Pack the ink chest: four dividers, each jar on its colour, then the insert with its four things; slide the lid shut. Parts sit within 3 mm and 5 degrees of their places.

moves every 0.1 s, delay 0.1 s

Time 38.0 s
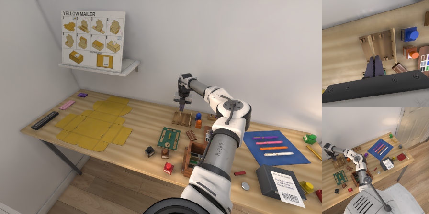C541 R535636404499600500596501471003e557565317

R511466460
R515482448
R517493441
R518499438
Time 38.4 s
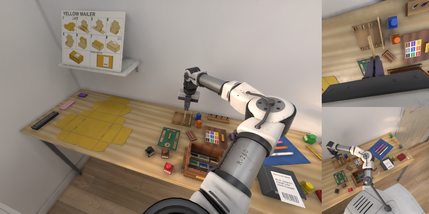C541 R541627384500600500596500471003e571554301

R518501437
R517502437e531498445
R518501437e529504443
R518501438e523500441
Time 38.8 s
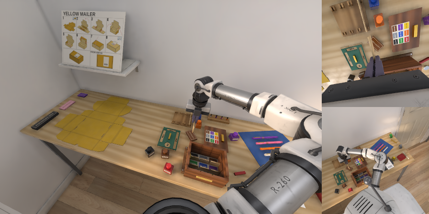C541 R547627362500600501596500471003e581551284

R518501438e516494440
R517501438e514501438
R517501439e513513437
R516503445e508514442
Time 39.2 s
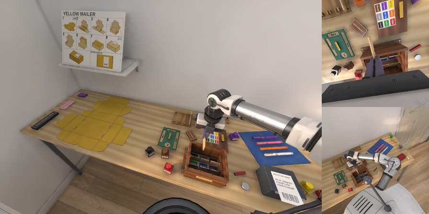C541 R554627334500600500596500471003e590552253

R513506454e503508449
R510509466e500505463
R507512476
R504513487
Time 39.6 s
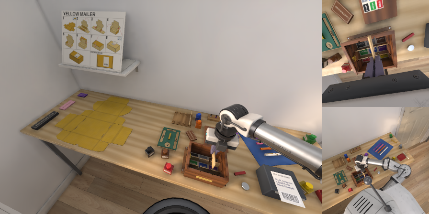C541 R559630318500600500596500471003e590555236

R501512495
R500507499500500499500
hold
hold
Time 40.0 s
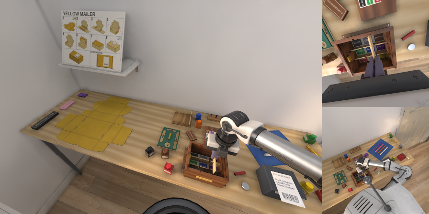C541 R559633317500600500596500471003e591556235

hold
R501501501
R501502501
R501504501500500501500
R500505500
